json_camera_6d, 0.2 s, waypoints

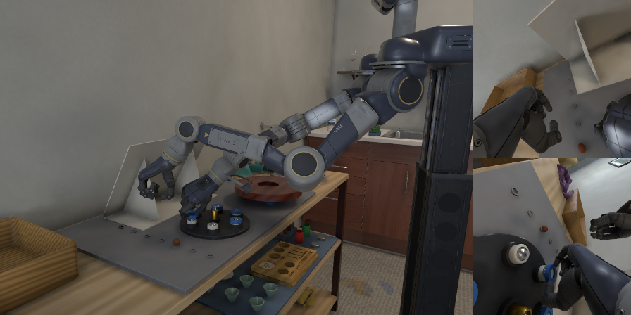R -144 183 1083, -38 78 50, -66 15 -74, 20, tips 16 23 107, 17 70 108, 6 44 67, -10 41 60, -21 40 54. L -222 122 965, 1 98 20, 98 3 -20, 9, tips 18 -30 106, 18 -64 108, 6 -43 74, -10 -41 66, -22 -39 59. Base. Camera 455, 1 -98 -20
{"right": {"position": [-0.144, 0.183, 1.083], "rotation": [0.647, 0.608, -0.460, -0.661, 0.147, -0.736], "gripper": 0.020, "thumb": [0.016, 0.023, 0.107], "index": [0.017, 0.070, 0.108], "middle": [0.006, 0.044, 0.067], "ring": [-0.010, 0.041, 0.060], "little": [-0.021, 0.040, 0.054]}, "left": {"position": [-0.222, 0.122, 0.965], "rotation": [0.204, -0.195, 0.959, 0.979, 0.032, -0.202], "gripper": 0.009, "thumb": [0.018, -0.030, 0.106], "index": [0.018, -0.064, 0.108], "middle": [0.006, -0.043, 0.074], "ring": [-0.010, -0.041, 0.066], "little": [-0.022, -0.039, 0.059]}, "base": [0.000, 0.000, 0.000]}

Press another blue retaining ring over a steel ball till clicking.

{"right": {"position": [-0.144, 0.183, 1.083], "rotation": [0.643, 0.609, -0.465, -0.665, 0.144, -0.732], "gripper": 0.016, "thumb": [0.016, 0.025, 0.105], "index": [0.017, 0.067, 0.107], "middle": [0.006, 0.044, 0.068], "ring": [-0.010, 0.042, 0.060], "little": [-0.021, 0.041, 0.055]}, "left": {"position": [-0.222, 0.122, 0.964], "rotation": [0.213, -0.191, 0.958, 0.977, 0.035, -0.210], "gripper": 0.008, "thumb": [0.017, -0.030, 0.105], "index": [0.017, -0.064, 0.107], "middle": [0.006, -0.043, 0.074], "ring": [-0.010, -0.041, 0.066], "little": [-0.022, -0.039, 0.059]}, "base": [0.000, -0.001, 0.001]}
